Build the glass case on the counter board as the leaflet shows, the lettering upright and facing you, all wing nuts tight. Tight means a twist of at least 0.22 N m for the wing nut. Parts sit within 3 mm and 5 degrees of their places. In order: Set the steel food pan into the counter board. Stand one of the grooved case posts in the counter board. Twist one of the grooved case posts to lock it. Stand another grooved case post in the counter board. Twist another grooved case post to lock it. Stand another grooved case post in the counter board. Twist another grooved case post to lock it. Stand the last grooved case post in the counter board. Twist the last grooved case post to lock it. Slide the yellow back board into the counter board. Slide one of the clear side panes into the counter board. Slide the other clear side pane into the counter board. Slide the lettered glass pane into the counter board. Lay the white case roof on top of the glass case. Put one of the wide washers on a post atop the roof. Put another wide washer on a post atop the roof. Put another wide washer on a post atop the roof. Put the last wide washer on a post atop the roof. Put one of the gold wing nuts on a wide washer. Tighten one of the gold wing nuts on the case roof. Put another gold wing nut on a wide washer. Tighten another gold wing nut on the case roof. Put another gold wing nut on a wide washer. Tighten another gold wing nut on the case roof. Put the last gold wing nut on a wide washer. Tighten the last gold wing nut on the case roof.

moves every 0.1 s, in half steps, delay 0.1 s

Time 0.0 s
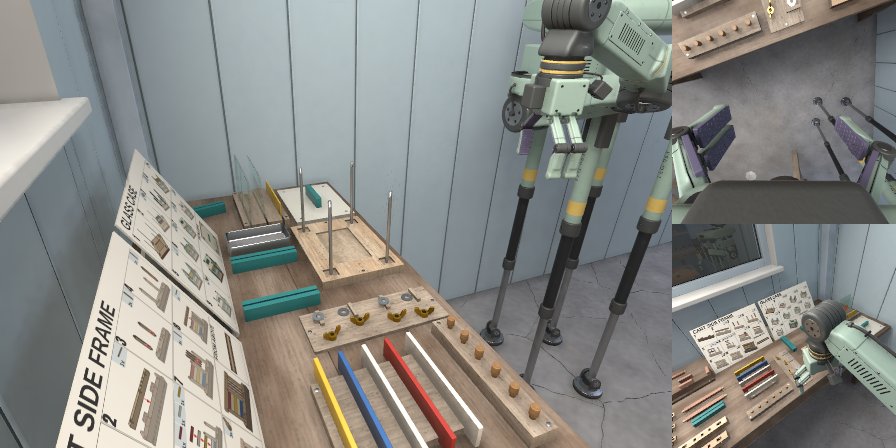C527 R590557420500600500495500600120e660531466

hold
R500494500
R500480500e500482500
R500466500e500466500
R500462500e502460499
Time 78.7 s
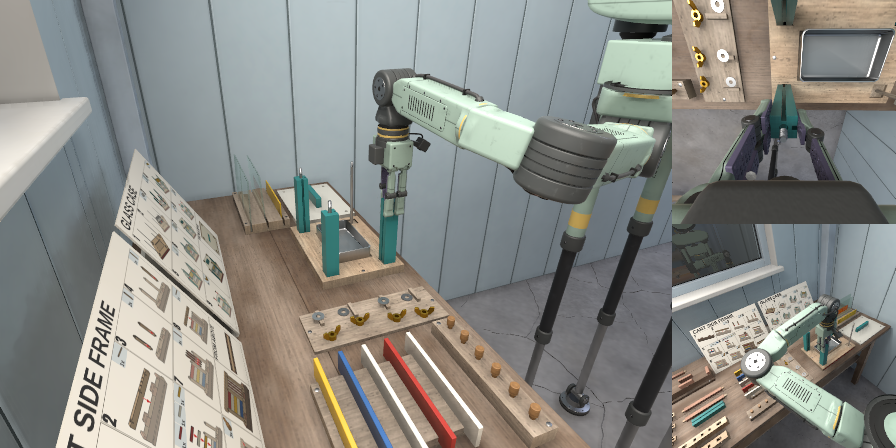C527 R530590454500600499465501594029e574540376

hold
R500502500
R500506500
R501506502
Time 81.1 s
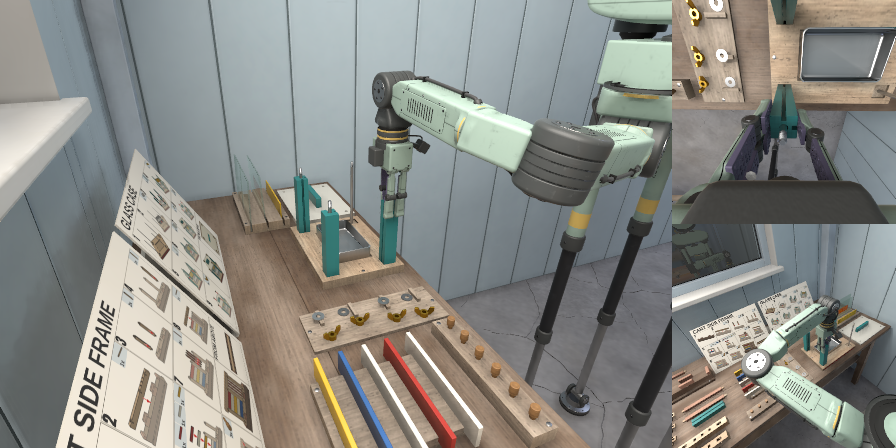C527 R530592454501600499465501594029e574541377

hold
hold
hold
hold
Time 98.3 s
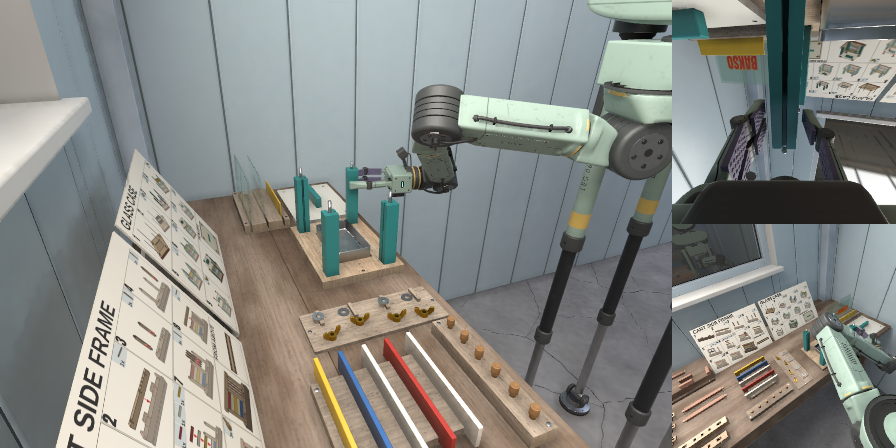C527 R513596506400501491509500400047e550541444

R495494499503500454500
R495492499505500441500
R497494499506500434500e510470425
R497492499506500431500
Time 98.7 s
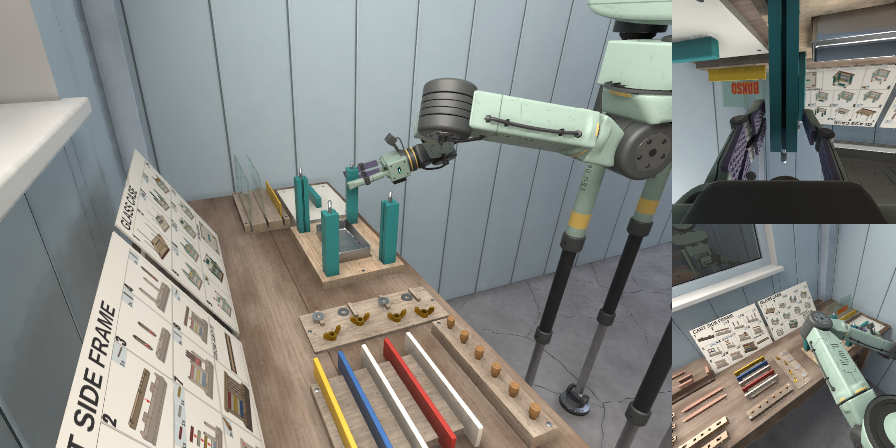C527 R512595506405531490510500400047e550536433

R496492500506500431500
R496492500506500431500
R497492499506500431500
R500490500507500429500e500514484
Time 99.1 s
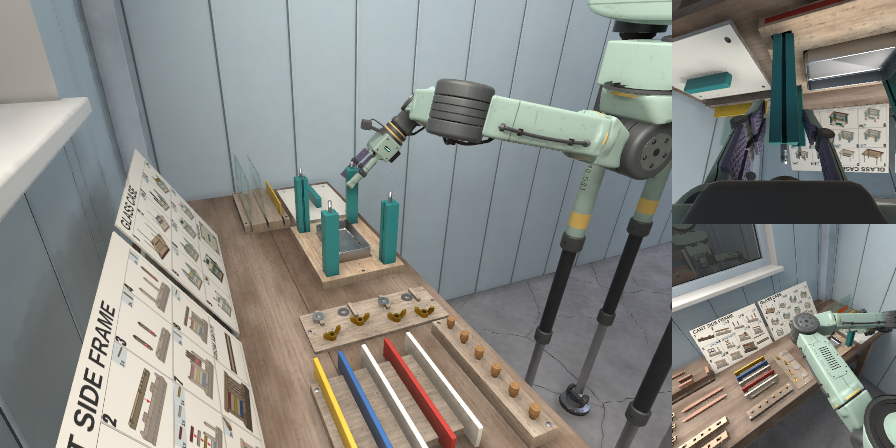C527 R511593506436577493510499400047e552534421

R500492500508500430500e496520500
R498490501507500433500e494522513
R500492500506502439500
R502492499503502454500
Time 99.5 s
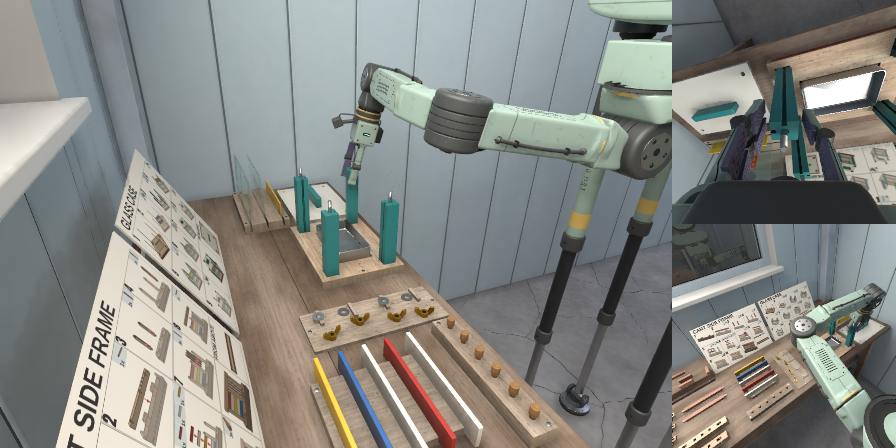C527 R511591506480598498510500400047e552537420

R502496499502500468500
R500498500500500484500
R500500500500500496460
R501500502500500500460
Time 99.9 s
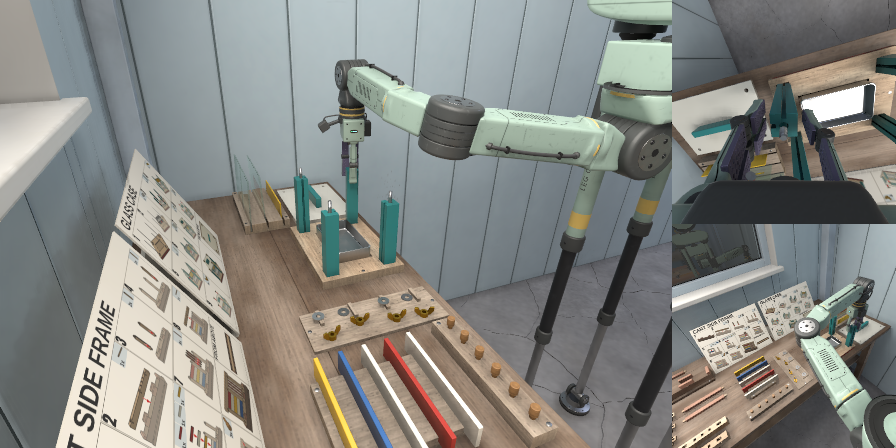C527 R511590506500600500509500400047e550541425

R500500500500498500460
R500500500500500500460
hold
hold
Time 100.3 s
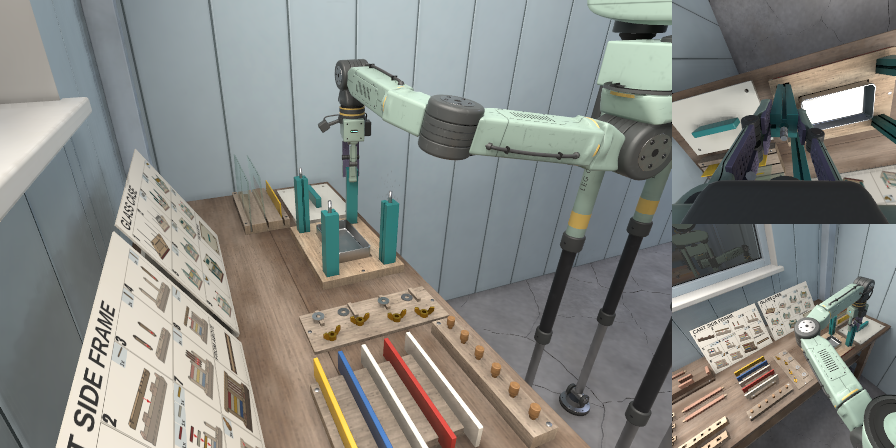C527 R511590506500600500509500400030e550541425

hold
hold
hold
hold
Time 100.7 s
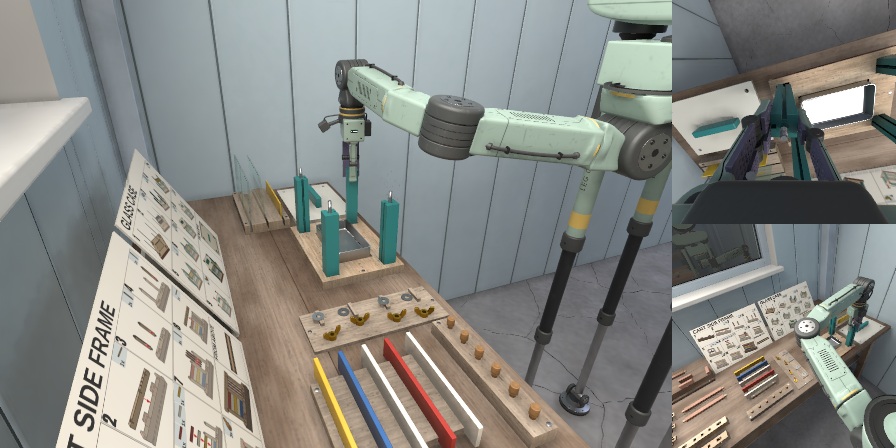C527 R511590506500600500509500400029e550541425

R500500500
R498498501500492500500
R498496501500460500500
R500496500500424500500e502488499
R502498499500406500500
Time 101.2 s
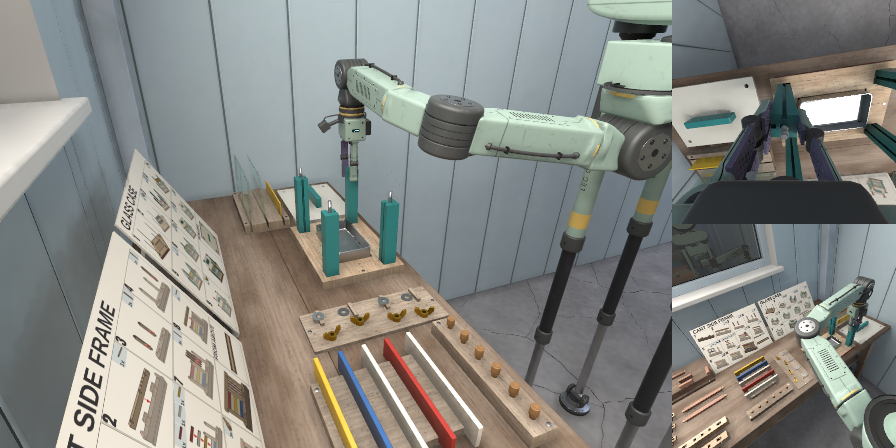C527 R511590506500600500528500404029e550541425

R500500500500402500500e502490496
R500500500500400500500
R499498498500402500500e502488499
R502498499500400500500
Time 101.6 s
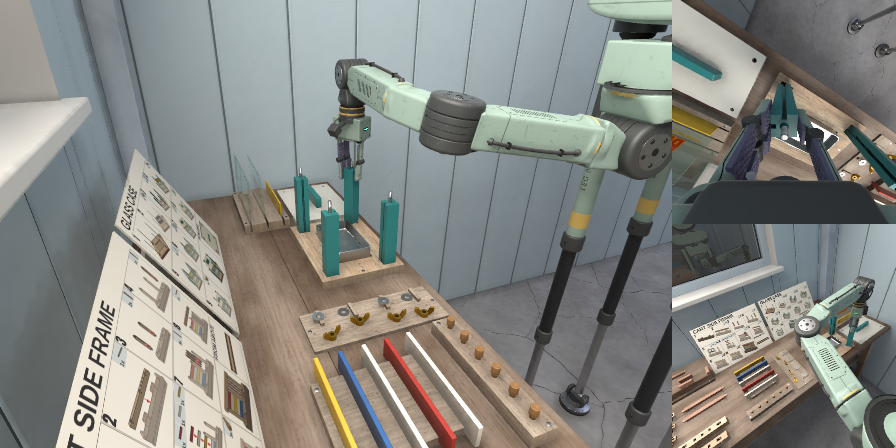C527 R511590506500600500584500446029e551539425

R502500499500402500500e502490499
R500500500500400500500
R500500500500398500500e503486501
R500498500500400500500
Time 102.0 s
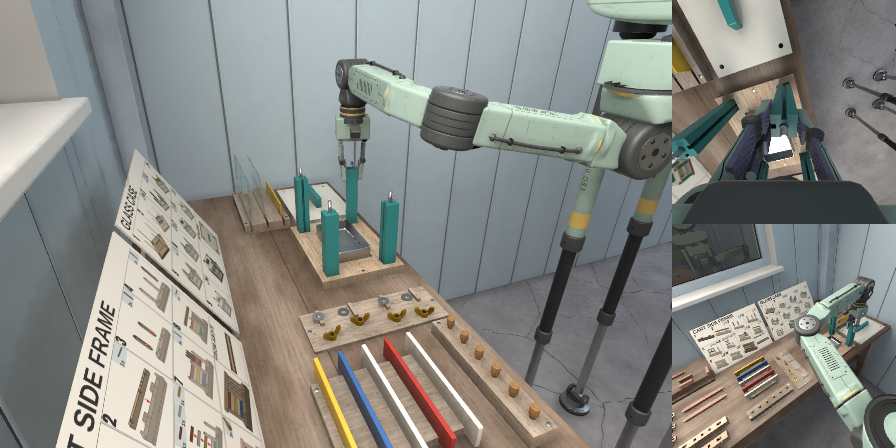C527 R511590506500600500599500514029e551537424

R500500500500400500500e503486501
R500500500500402500500
R501500502500402500500e502488503
R501498502500398500500
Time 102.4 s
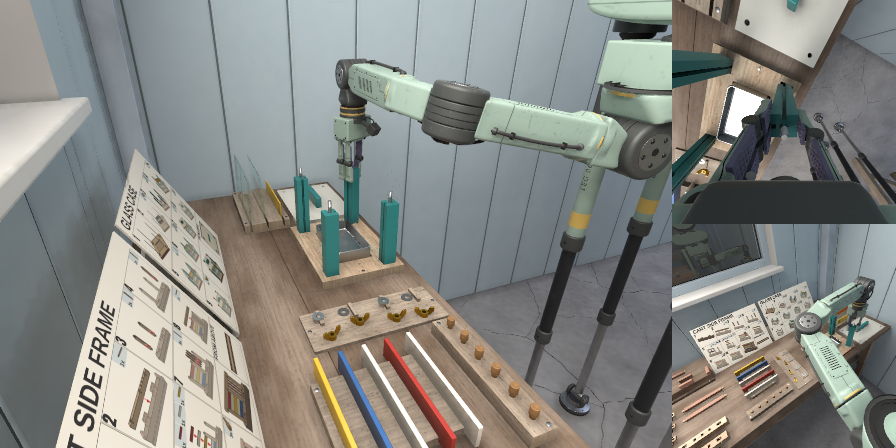C527 R511590506500600500565500576029e552535425

R500498500500400500500e504482502
R500500500500402500500
R500500500500404500500e504484502
R503500501500422500500
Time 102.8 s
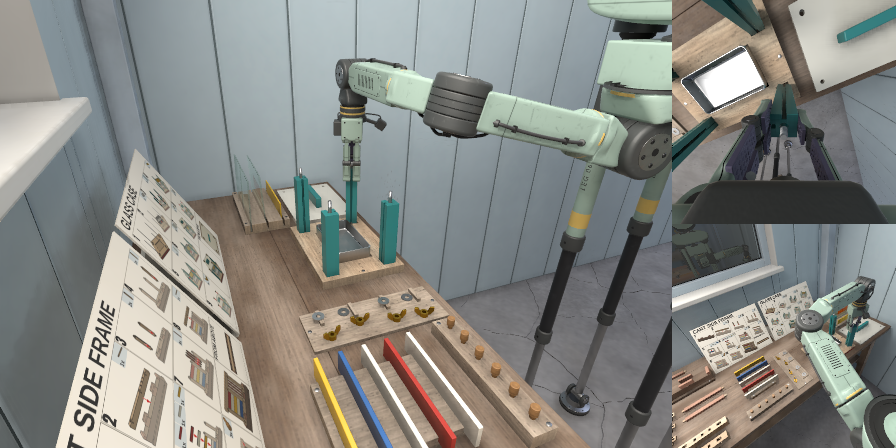C527 R511590506500600499507501600029e552532425

R500498500500444500500
R500500500500470500500
hold
hold
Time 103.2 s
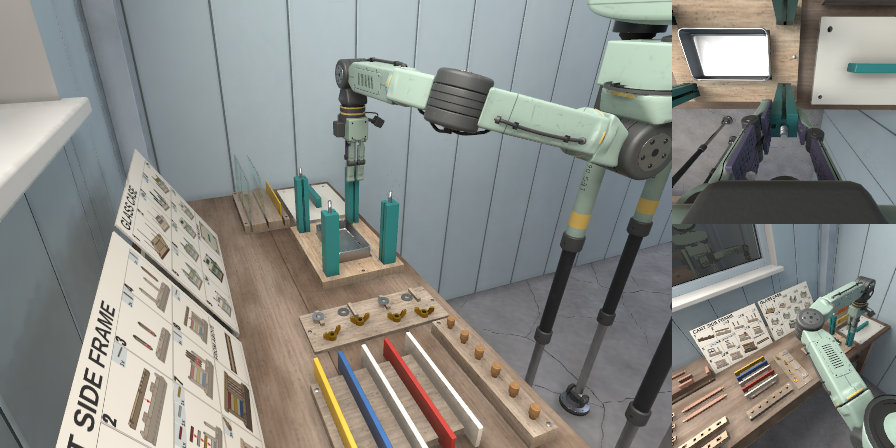C527 R512590506500600499465501594029e553530426

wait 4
R498498501
R497498499
R497500499
R500504500
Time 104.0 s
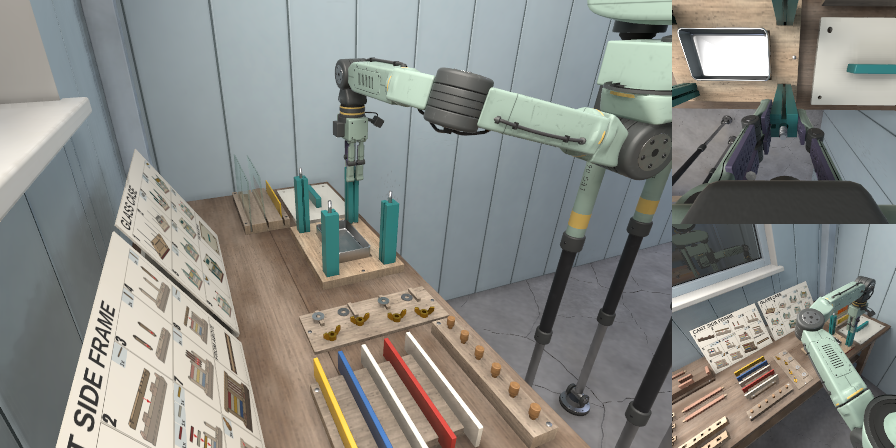C527 R511590506500600499465501594029e553530426

R500506500
R500506500
hold
hold
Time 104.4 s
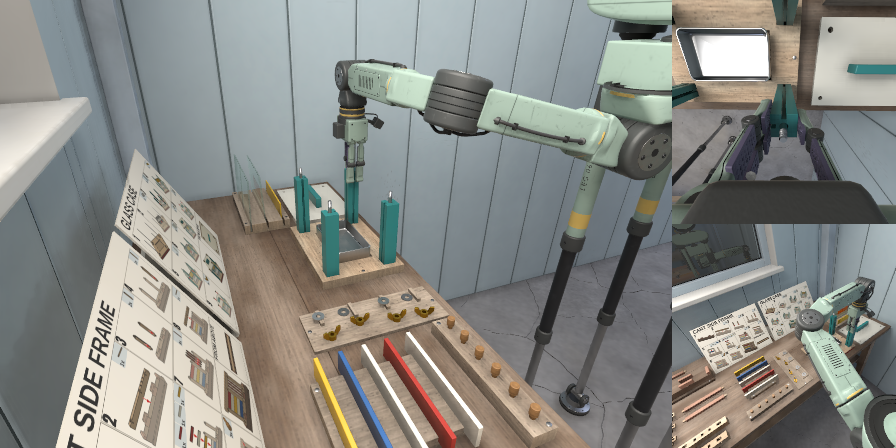C527 R511591506500600499465501594029e552531426

hold
R500502500502500499500
R500504500
R500506500
R499506503500500500518
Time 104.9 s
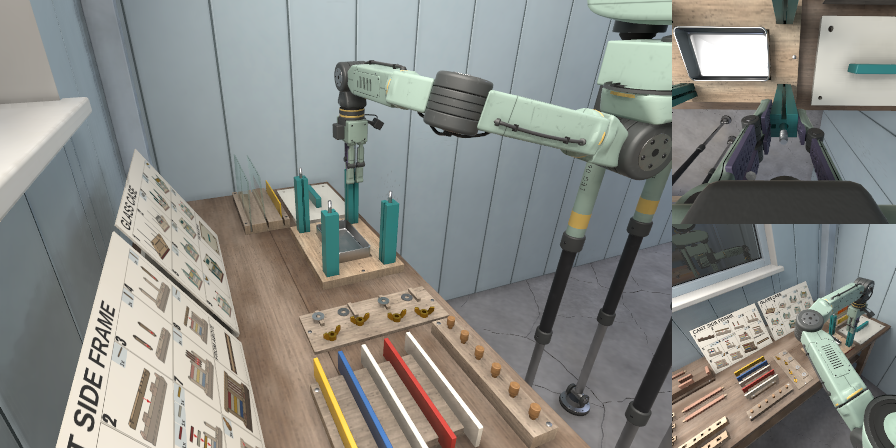C527 R511591506500600500465500594029e552531425

hold
R500502500
hold
hold
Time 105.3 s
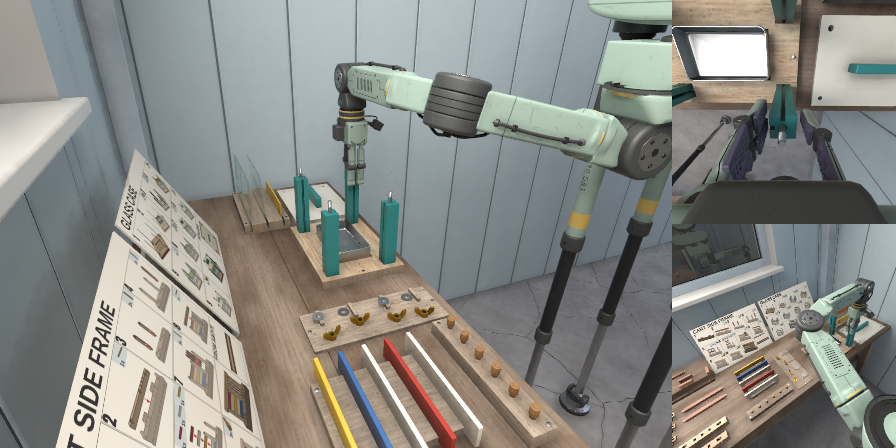C527 R511592506500600500465500594047e552532426

hold
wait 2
R500480500e504486500
R500458500e507474500
R499428494500508500500e511466498
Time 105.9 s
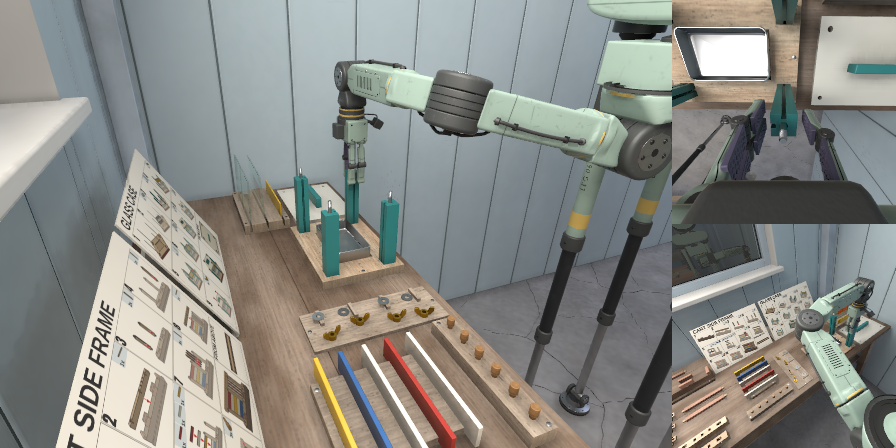C527 R511591506500600500465500594047e552531425

R496414481500520500500e512464493
R492420454500544500500e513472471
R487434429500570500500e514482453
R481456412500586500500e514496441
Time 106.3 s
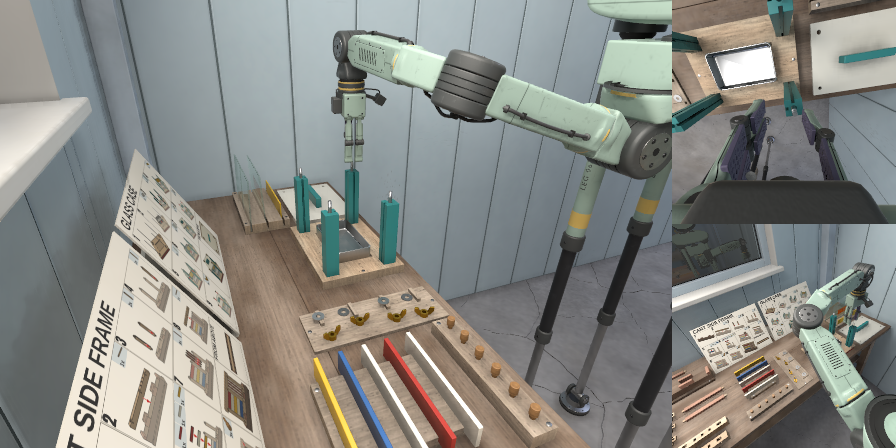C527 R510573499500600500487500599047e555524423

R480470403500592500500e515508434
R481484400499594498500e516510435
R480492403497594499500
R479498401498594501500
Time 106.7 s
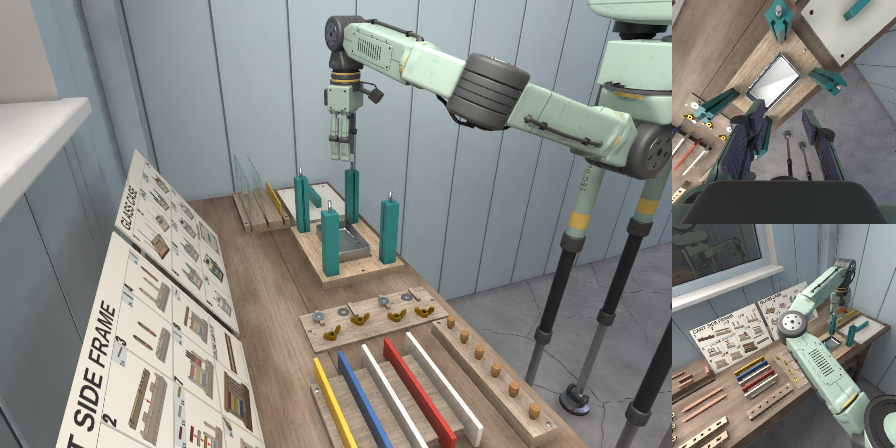C527 R506567479500600500551499586047e558524409

R480500403500592500500e519520441
R485500419500576500500e517514453
R489500446498554501500e510508473
R495502471498530501500
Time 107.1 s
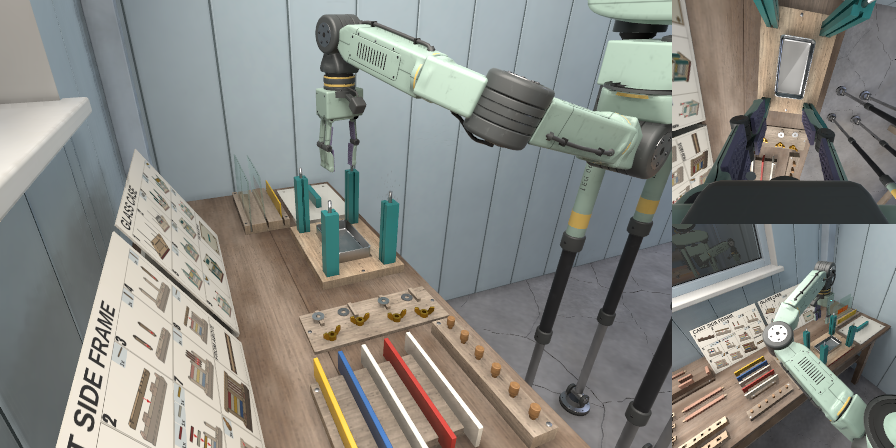C527 R503567461500600501590500543047e562528397

hold
hold
hold
B500499500
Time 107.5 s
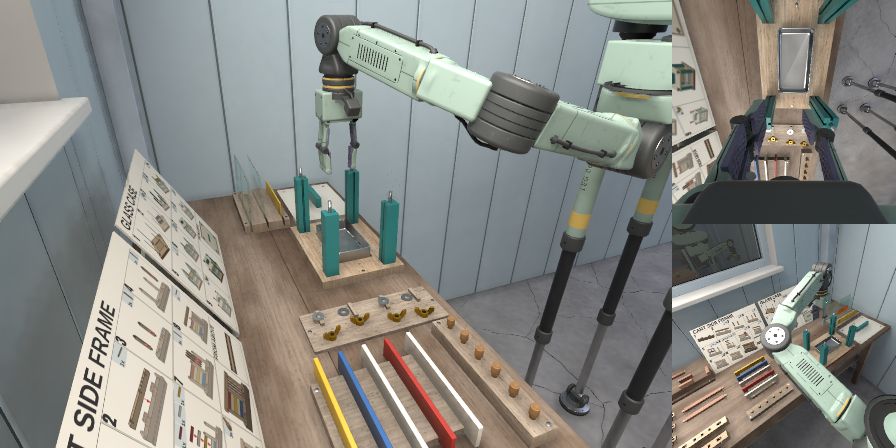C527 R503567459500600500594500535047e563529395

B501496500
B502491500
B503486500
B504482500
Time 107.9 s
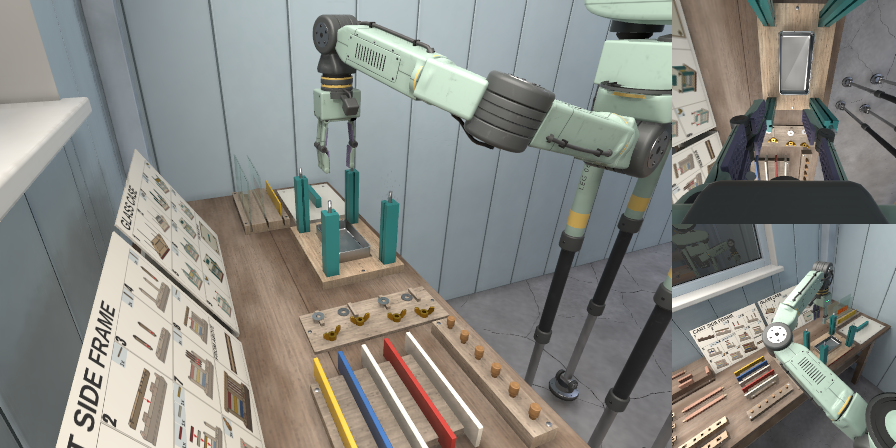C527 R501567461500600500594500535047e562529397

B505477500
B506473500
B507470499
B508466499
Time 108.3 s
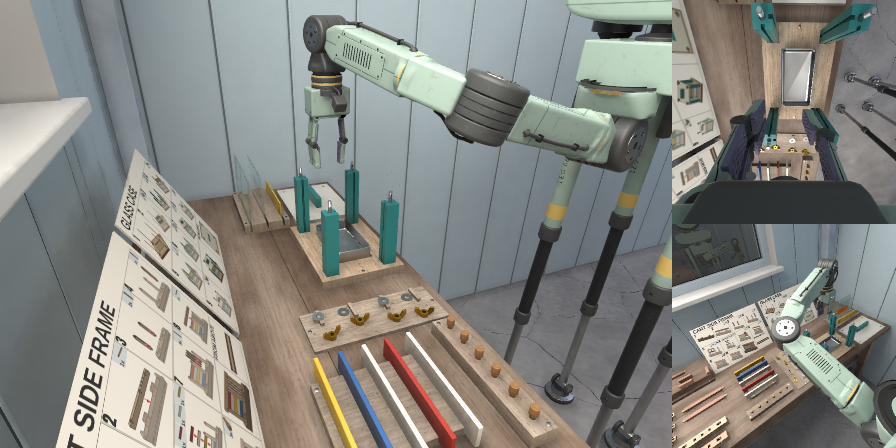C527 R496567469500600500594500535047e557529405

B508463500
B509460500
B509459500
B510458499
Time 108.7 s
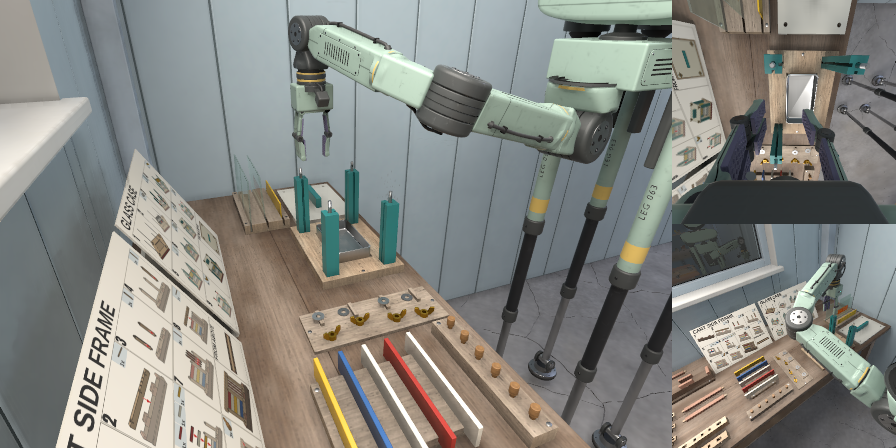C527 R487567483500600500594500535047e548529418

B510457499
B510455499
B510454500
B510455500
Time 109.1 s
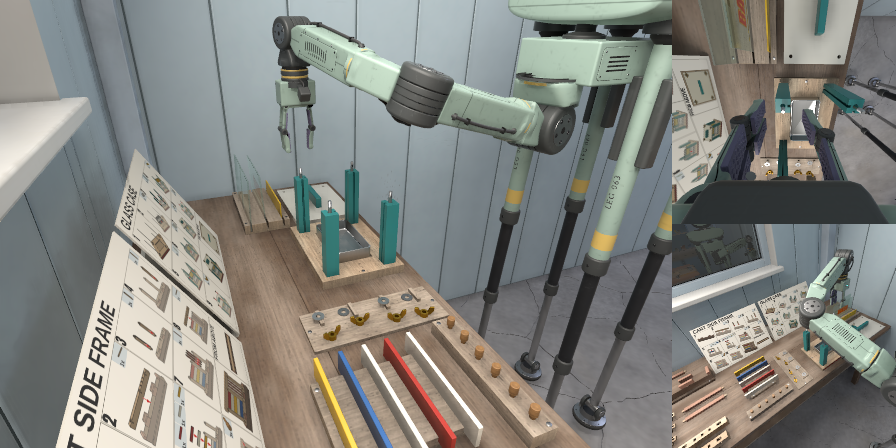C527 R476567500500600500594500535047e538529434

B510456500
B510458500
B510458500
B509461499
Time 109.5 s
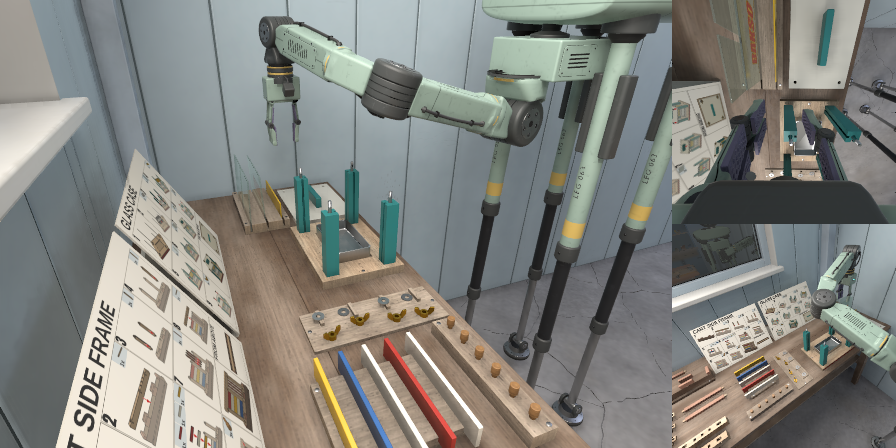C527 R466567515500600500594500535047e527529450

B508464499
B507468500
B506472500
B505475500
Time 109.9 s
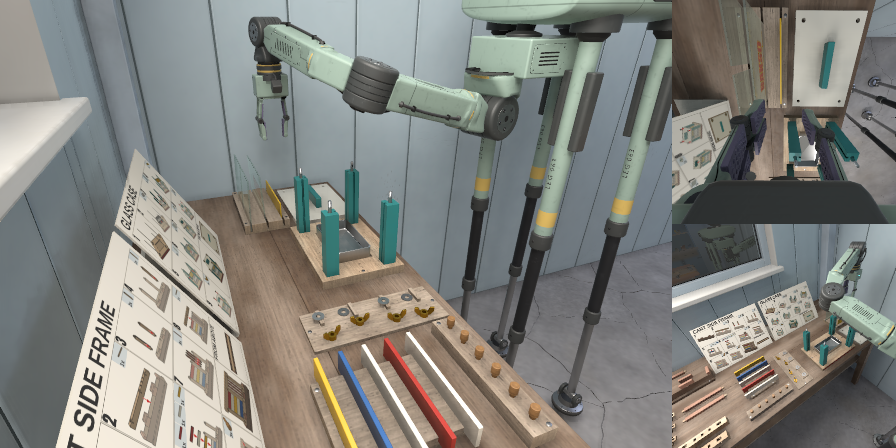C527 R458567528500600500594500535047e519529463

B505479500
B504484500
B503488500
B501493500
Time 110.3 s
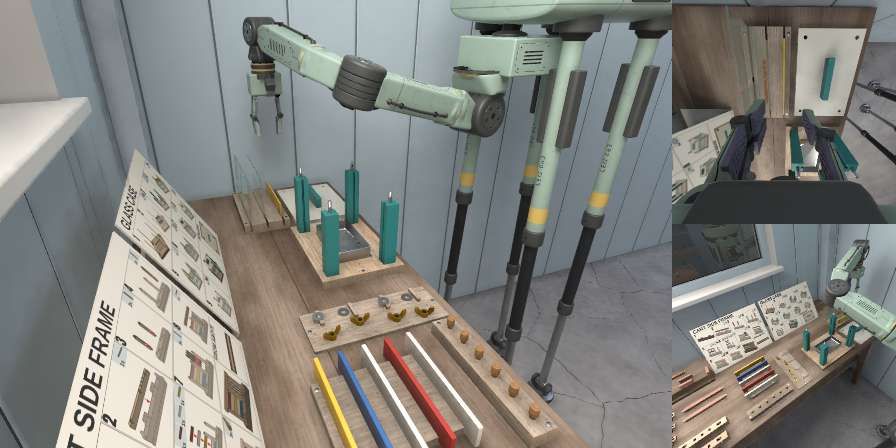C527 R453567535500600500594500535047e514529471

hold
hold
hold
hold
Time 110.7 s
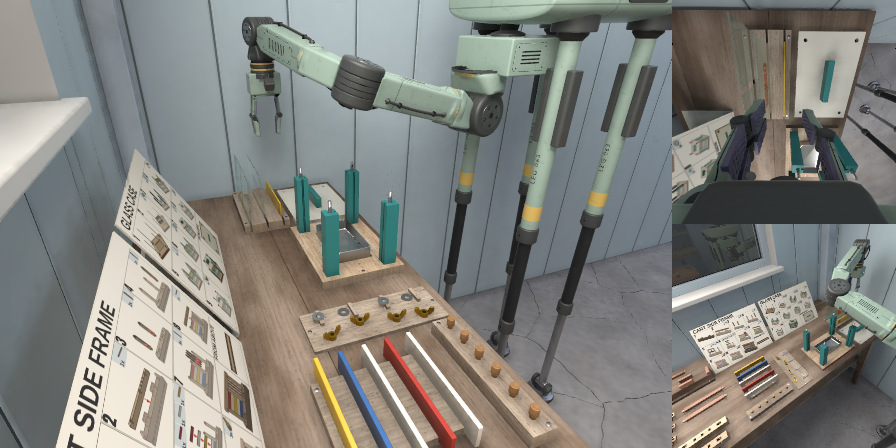C527 R453567536500600500594500535047e513529473

hold
R500522500500500500475
R498548501499500503500
R497582502
R498602504499500503500e496546486
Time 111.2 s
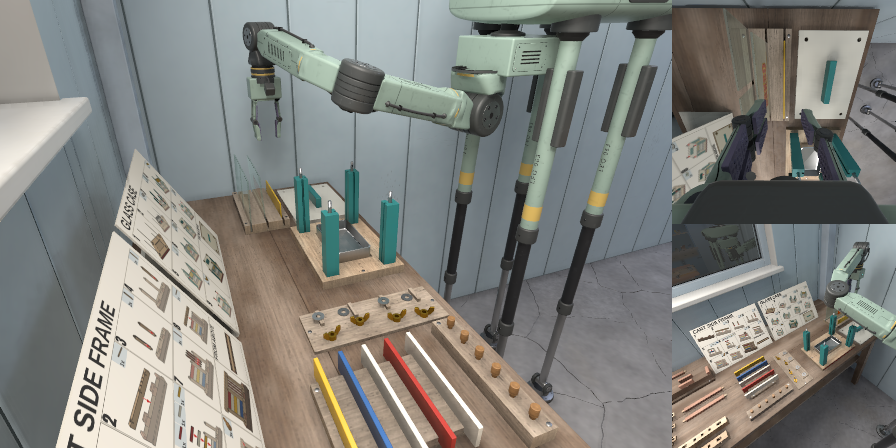C527 R452572536499600500594501535041e513532472

R496614505499500503500e496550489
R495610503498500504500e498548489
R498590501e499542491
R500562500
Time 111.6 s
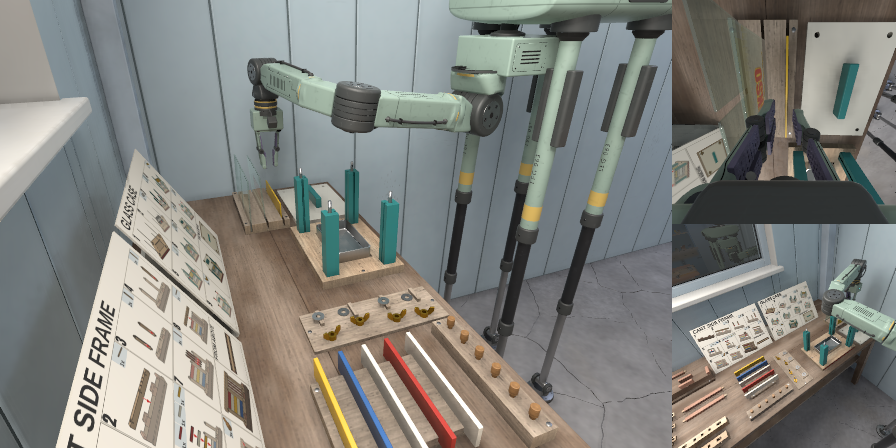C527 R452594537497600499594503535022e512542469

R500532500501500502500
hold
R500500500
hold
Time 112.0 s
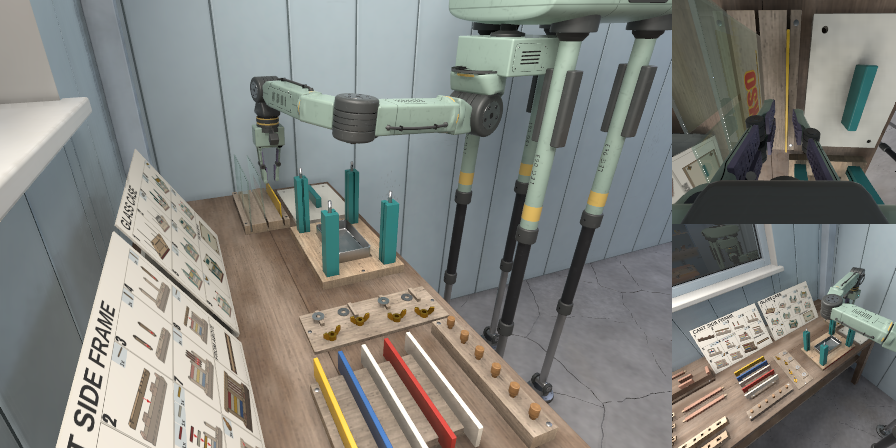C527 R452603537496600499594504535022e512546468

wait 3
R504516502
R505532504
R505550504
R504556502e501522497
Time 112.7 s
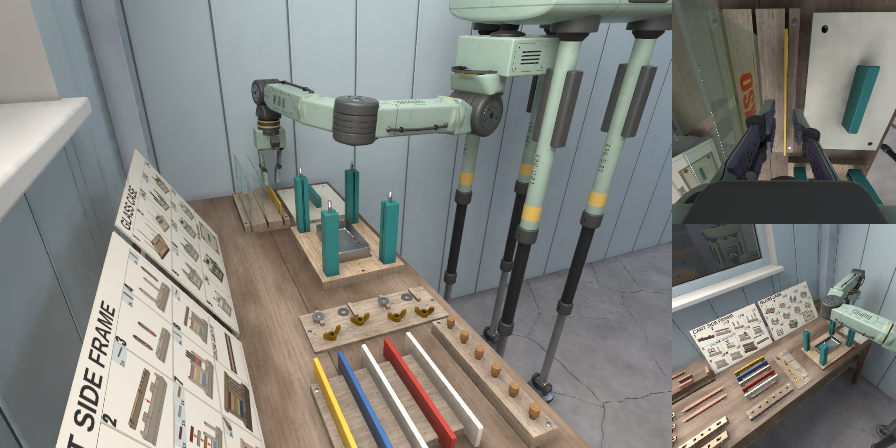C527 R452606537496600499594504535022e512548468

R503544501e498518501
R502526499e498514501
R500510500e500506500
hold
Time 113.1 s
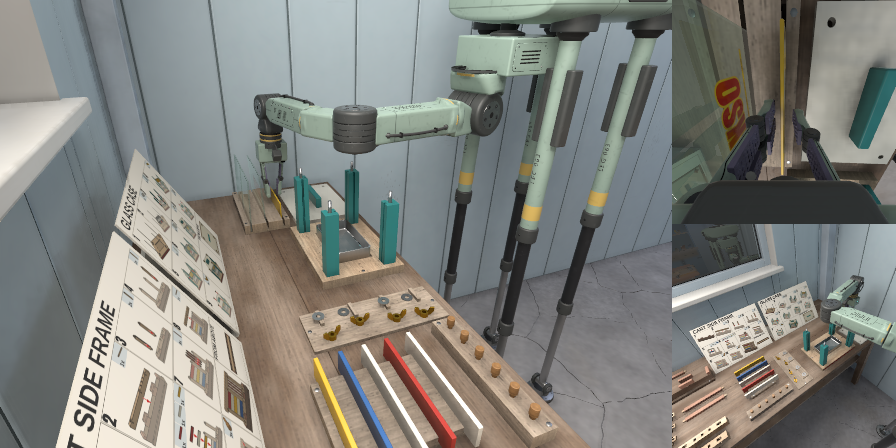C527 R453615538497600499594504535022e511552468

R500500500
R500498500500500500478
hold
hold
